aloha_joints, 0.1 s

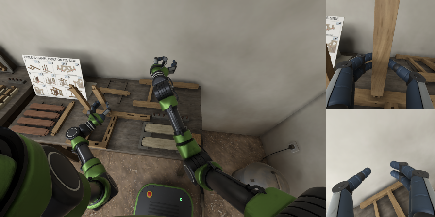R joints -34 25 95 -24 -29 128, 735 73 1169, 95 -26 -16, -29 -92 -26, 43, tips 0 -31 145, 12 30 147, -12 30 147. L joints 49 1 86 90 -87 -3, 562 452 948, 100 4 0, 4 -100 0, 27, tips 0 22 144, 12 -22 146, -12 -22 146. Torso joints 635. Base. Head 8 55. Camera 105 12 1630, 57 8 -82, 14 -99 0
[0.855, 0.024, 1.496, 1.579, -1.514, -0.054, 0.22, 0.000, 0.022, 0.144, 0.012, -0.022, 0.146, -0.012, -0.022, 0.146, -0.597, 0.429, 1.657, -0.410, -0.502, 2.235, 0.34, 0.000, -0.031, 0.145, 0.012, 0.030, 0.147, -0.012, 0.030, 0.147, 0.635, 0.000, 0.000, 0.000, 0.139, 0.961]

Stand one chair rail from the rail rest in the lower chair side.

[0.856, 0.025, 1.473, 1.581, -1.515, -0.074, 0.10, 0.000, -0.004, 0.133, 0.012, 0.004, 0.135, -0.012, 0.004, 0.135, -0.597, 0.428, 1.658, -0.410, -0.502, 2.235, 0.34, 0.000, -0.030, 0.145, 0.012, 0.030, 0.147, -0.012, 0.030, 0.146, 0.635, 0.000, 0.000, 0.000, 0.139, 0.961]
